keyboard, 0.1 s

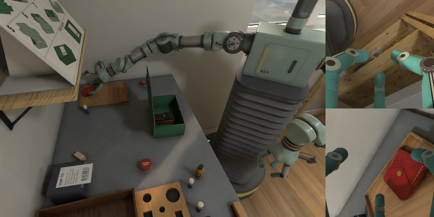R -434 630 896, -87 43 -22, 42 90 11, 105, tips 0 -61 147, 52 30 147, -52 30 147. L 450 663 380, -7 100 -3, 11 -2 -99, 39, tips 0 28 147, 24 -14 146, -24 -14 147. Base. Camera 696, 2 67 74, 100 -2 0

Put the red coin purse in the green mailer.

R> a1 f1
